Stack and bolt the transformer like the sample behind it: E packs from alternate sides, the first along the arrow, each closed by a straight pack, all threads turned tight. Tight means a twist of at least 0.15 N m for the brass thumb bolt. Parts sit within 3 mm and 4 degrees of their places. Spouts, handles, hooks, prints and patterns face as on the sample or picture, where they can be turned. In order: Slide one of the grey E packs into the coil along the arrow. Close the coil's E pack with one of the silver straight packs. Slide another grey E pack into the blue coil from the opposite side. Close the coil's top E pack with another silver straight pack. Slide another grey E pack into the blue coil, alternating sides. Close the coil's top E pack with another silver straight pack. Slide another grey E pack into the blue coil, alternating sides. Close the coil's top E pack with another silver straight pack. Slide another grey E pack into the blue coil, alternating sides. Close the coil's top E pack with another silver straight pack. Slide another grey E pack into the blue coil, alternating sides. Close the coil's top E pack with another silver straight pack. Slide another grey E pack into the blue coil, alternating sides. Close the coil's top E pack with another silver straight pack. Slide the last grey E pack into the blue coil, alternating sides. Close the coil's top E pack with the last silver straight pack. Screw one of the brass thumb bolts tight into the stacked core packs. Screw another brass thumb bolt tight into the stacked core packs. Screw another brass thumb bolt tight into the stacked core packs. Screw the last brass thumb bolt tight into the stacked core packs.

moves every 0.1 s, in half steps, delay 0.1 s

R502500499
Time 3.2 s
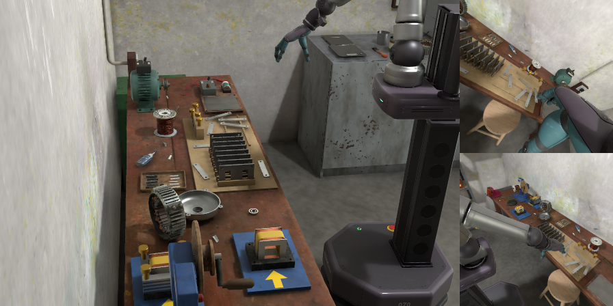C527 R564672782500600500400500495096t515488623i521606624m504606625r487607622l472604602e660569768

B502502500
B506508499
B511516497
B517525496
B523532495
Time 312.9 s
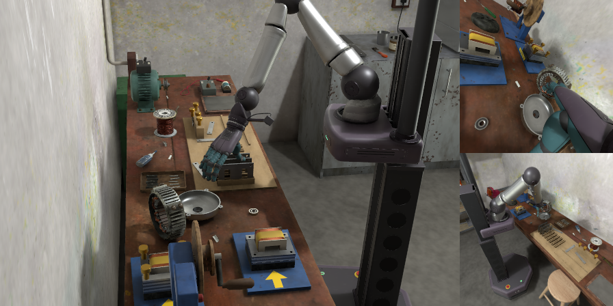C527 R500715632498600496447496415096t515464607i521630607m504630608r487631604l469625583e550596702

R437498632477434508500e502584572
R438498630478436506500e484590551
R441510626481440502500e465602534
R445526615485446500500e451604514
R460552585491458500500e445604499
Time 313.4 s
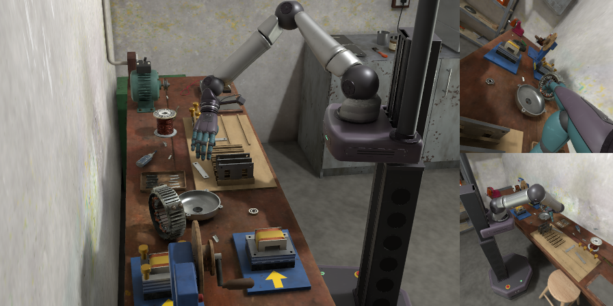C527 R485715661498598479495479402096t515464606i521630607m504630608r487631604l469625583e550615718

R476568548495470498500
R491564519497482499500
R497548503
hold
R501510497
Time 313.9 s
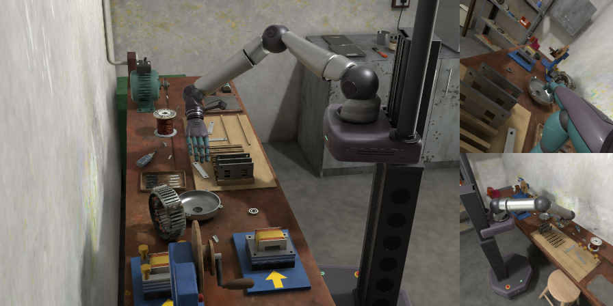C527 R480727672504596474516474405096t515464606i521630607m504630608r487631604l469625583e541634718

hold
R502500499
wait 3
R501498497
hold
hold
R505516482
R508532470
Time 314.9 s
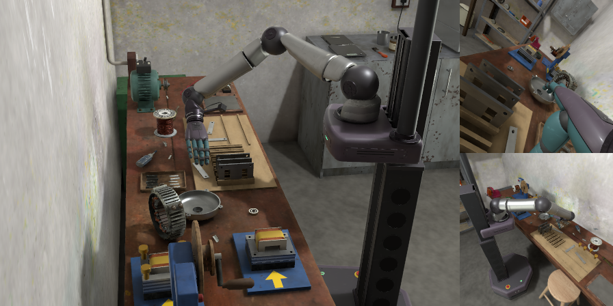C527 R480729672504597474516474405096t515464606i521630607m504630608r487631604l469625583e541635718

R509548463
R507552468
R506546480
R504538489
R495522498
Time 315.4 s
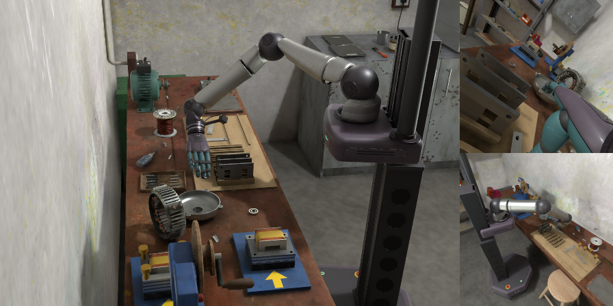C527 R481738666504597474516474405096t515464606i521630607m504630608r487631604l469625583e538640716

R485510500
R478500501
R477496502
R486486502
R494472501
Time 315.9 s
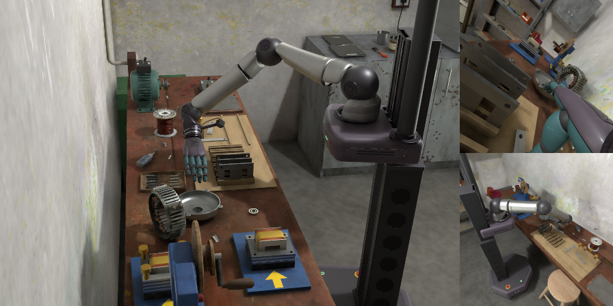C527 R478741666504597475516474405096t515463606i521630607m504630608r487631604l469625583e536644714

R500456500500500500500
R502448499
R502460499
hold
hold
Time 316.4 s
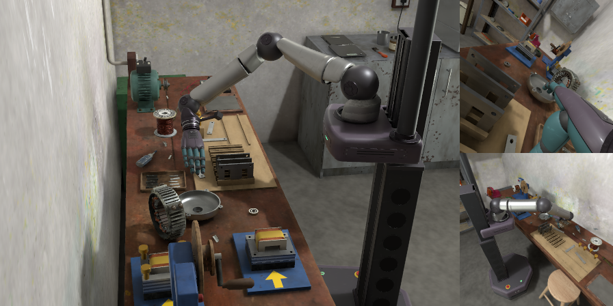C527 R477733666504597474516474405096t515463606i521630607m504630608r487631604l469625583e537638714

hold
R502484499t500504504i500495504m500495504r500495505l501496505
R504464500t500505505i500495505
R507432501500502500500m500495504r500495504l501495505
R514410507500508500500t500503503i500496504m500496504r500495504l501496504
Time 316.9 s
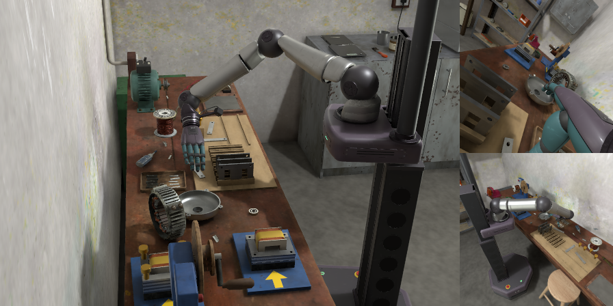C527 R477729666504597474516474405096t515467610i521625611m504626612r487627609l470622588e538636715

R531410514500530500500t500503502i500496503m500496503
R548428522500554500500t500503502
R559454528499570498500m500499500
R559474528498572492500t500504502i500496502m500498501
R550490528494564472500t500501500i500499500m500501500
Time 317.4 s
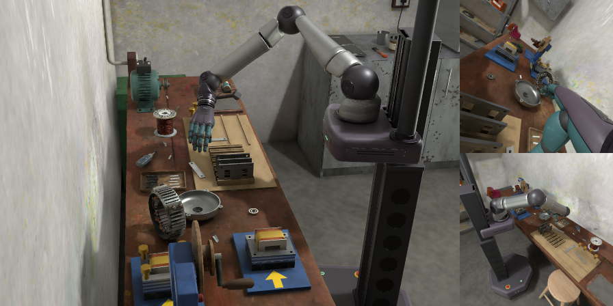C527 R485713670496597475484474405096t515472614i521621614m504622615r487622612l471618591e554618722

R540498526487554453500t500505503i500496502m500498501
R533502524478546442500t500499499i500502499m500501500
R532502523471542441500t500499499
R533504524466540445500m500501500
R534504526463540449500
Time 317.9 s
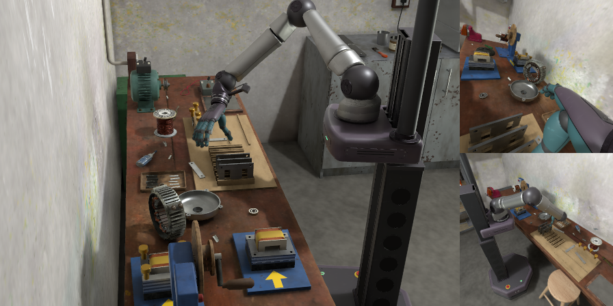C527 R494712675519590460439478423096t514473614i521621614m504622616r487622612l471618591e562613725

R535506528458540451500
R536508530455540455500
R535512532450540459500
R535516537448540462500
R530522541446540468500
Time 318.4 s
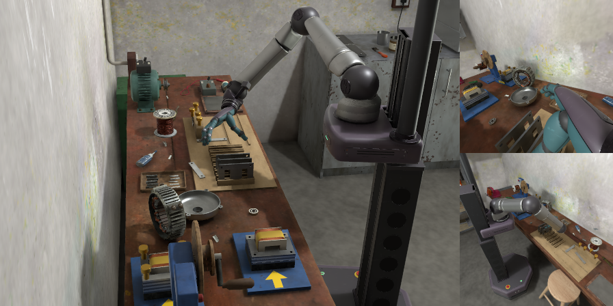C527 R502713681529560426413484454096t513473614i521621614m504622616r487622612l471618591e567621732

R525528546445538472500
R517528541451532480500
R509526533463526486500
R504516518479514492500
R503506507490506498500
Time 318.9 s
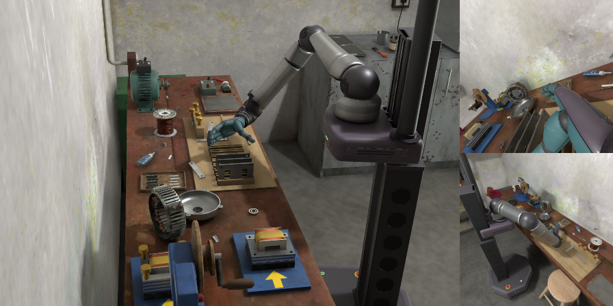C527 R505718690515525404402490482096t513473614i521621614m504622616r487622612l471618591e576639740

hold
hold
hold
R503514479t502502501m500499500r500499501l501499501
R506530460t502506503i500498501m500498501
R509544447t501502501i500499500m500499500
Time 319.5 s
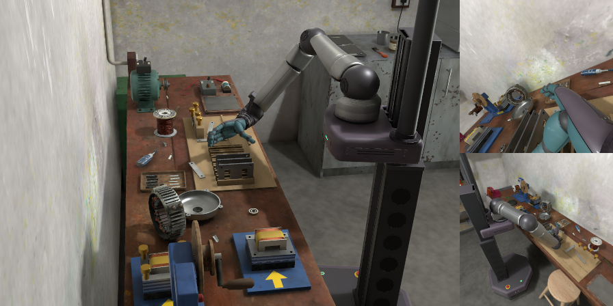C527 R505719690513522403402489484096t514474614i521621614m504622616r487622612l471618591e577642740

R510548449t500498500i500499501m500500501e483532497
R507548462e483536497
R504544476500500500500t500498499
R504530489
hold
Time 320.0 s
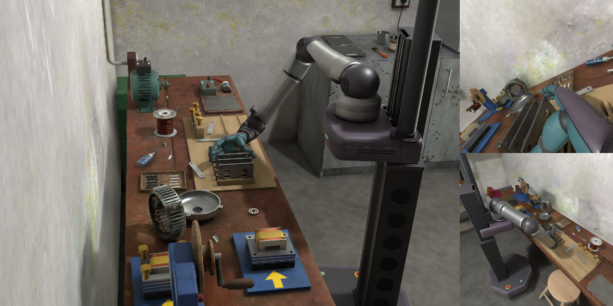C527 R506729680514522403402490484096t515474615i521620615m504621617r487621613l472617592e574650740

hold
Rt500502502i500495504m500493504r500493505l500496504
Rt500510506i500491506m500491505r500491506l500494505
Rt500505502i500499500m500499500r500494503
Rt500504501i500500499m500502498
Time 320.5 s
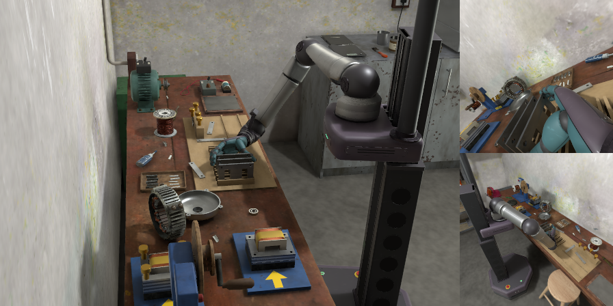C527 R507731680514522403402490484096t515477617i521617618m504615620r487616617l472614595e573652740

Ri500500499
R500498500t500505502i500495502m500498501r500498501l500498502
R499496503t501505502i500494503
R501486502t501506503i500494503m500497502
R503478501t501507503i500494503m500497501r500499501l500498501
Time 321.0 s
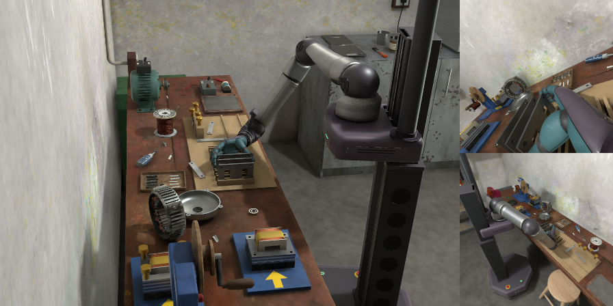C527 R506731680514522403402490484096t514481618i521615618m504615619r488612618l472610598e573651740

R502478499t502509503i501493503m500497501
Rt503510503r500499501
Rt503510503i501492503m500498501r500498501l500499501
Rt502509503i500491504m500498501
Rm500497501r500497501
